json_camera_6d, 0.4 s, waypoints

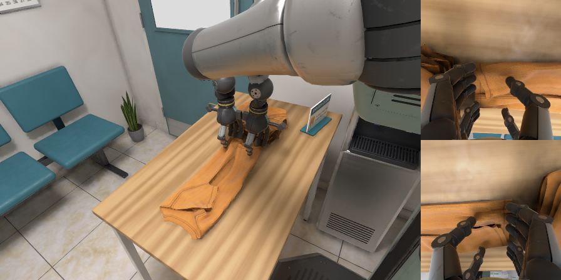R 77 -4 938, 14 81 57, 55 -54 64, 54, tips 0 -37 145, 23 35 146, 0 35 146, -23 35 146. L 162 21 894, 4 77 64, -56 54 -63, 54, tips 0 37 145, 23 -35 147, 0 -35 147, -23 -35 147. Base. Camera 618, -8 -79 -61
{"right": {"position": [0.077, -0.004, 0.938], "rotation": [-0.824, -0.227, 0.520, 0.551, -0.539, 0.637], "gripper": 0.054, "thumb": [0.000, -0.037, 0.145], "index": [0.023, 0.035, 0.146], "middle": [0.000, 0.035, 0.146], "ring": [-0.023, 0.035, 0.146]}, "left": {"position": [0.162, 0.021, 0.894], "rotation": [0.830, 0.332, -0.448, -0.557, 0.545, -0.627], "gripper": 0.054, "thumb": [0.000, 0.037, 0.145], "index": [0.023, -0.035, 0.147], "middle": [0.000, -0.035, 0.147], "ring": [-0.023, -0.035, 0.147]}, "base": [0.000, 0.000, 0.000]}

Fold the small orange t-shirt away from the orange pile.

{"right": {"position": [0.069, 0.009, 0.951], "rotation": [-0.823, -0.235, 0.517, 0.547, -0.574, 0.610], "gripper": 0.055, "thumb": [0.000, -0.037, 0.145], "index": [0.023, 0.036, 0.146], "middle": [0.000, 0.035, 0.146], "ring": [-0.023, 0.035, 0.146]}, "left": {"position": [0.166, 0.044, 0.895], "rotation": [0.831, 0.327, -0.451, -0.553, 0.578, -0.600], "gripper": 0.054, "thumb": [0.000, 0.037, 0.145], "index": [0.023, -0.035, 0.147], "middle": [0.000, -0.035, 0.147], "ring": [-0.023, -0.035, 0.147]}, "base": [0.000, 0.000, 0.000]}
